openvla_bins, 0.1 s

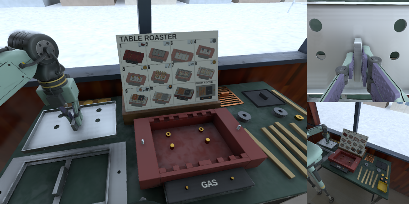R -275 60 476, 0 75 66, 98 -14 17, 12. Base. Camera 477, 0 -76 -65

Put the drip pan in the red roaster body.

146 130 119 128 128 129 2 128 128 128
